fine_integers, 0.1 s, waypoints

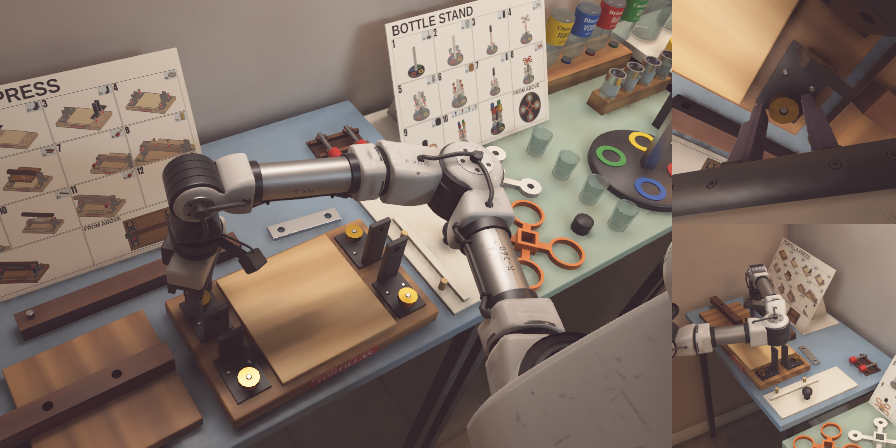R 680 205 861, 0 0 -100, -76 65 0, 36. Base. Camera 145 398 1666, 53 -41 -74, -50 -86 12
67976,20496,86123,-13145,28531,34,3598,0,0,0

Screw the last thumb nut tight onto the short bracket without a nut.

68036,20535,86129,-13090,28545,21,2098,54,-34,0
